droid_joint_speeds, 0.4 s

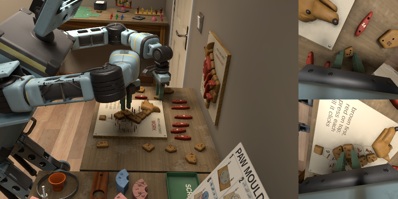R joints 135 14 -99 103 102 -81 140, 441 -2 52, 0 0 -100, 80 60 0, 18. L joints 126 30 -98 80 95 -86 65, 598 180 19, 0 0 -100, -28 96 0, 28. Torso joints 353. Camera 465 -1131 695, 6 88 -47, 100 -4 6

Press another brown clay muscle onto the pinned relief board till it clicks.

[-0.08, -0.02, -0.11, -0.01, -0.09, 0.11, 0.01, 0.84, -0.01, -0.01, 0.00, -0.03, 0.00, 0.01, -0.02, 1.00, 0.003]
